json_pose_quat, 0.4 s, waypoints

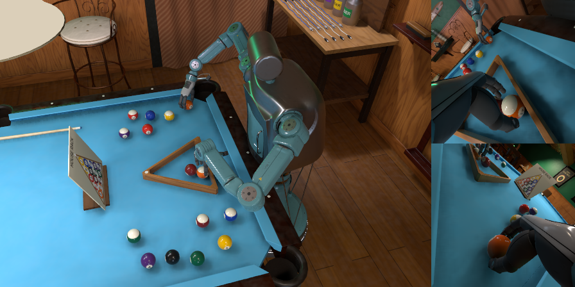R 364 -468 788, 1 0 -100, 77 64 1, 52, tips 15 13 124, 21 80 125, 4 80 125. L 412 52 816, 0 9 -100, -8 99 9, 62, tips 15 -8 124, 21 -85 125, 4 -85 125. Base. Camera 684 1186 2063, -20 -70 -68, -96 27 1
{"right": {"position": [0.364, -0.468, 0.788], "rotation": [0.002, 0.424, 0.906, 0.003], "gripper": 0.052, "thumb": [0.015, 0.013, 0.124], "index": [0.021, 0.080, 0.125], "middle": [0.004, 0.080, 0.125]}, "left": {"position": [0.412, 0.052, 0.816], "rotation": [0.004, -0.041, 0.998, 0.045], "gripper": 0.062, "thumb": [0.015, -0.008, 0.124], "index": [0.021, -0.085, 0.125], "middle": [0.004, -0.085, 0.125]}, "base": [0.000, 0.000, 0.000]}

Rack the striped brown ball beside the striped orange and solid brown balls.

{"right": {"position": [0.364, -0.467, 0.798], "gripper": 0.036, "thumb": [0.016, 0.027, 0.122], "index": [0.020, 0.071, 0.124], "middle": [0.004, 0.074, 0.124]}, "left": {"position": [0.428, 0.112, 0.859], "rotation": [0.002, -0.102, 0.994, 0.037], "gripper": 0.064, "thumb": [0.015, -0.007, 0.124], "index": [0.021, -0.086, 0.125], "middle": [0.004, -0.086, 0.125]}}
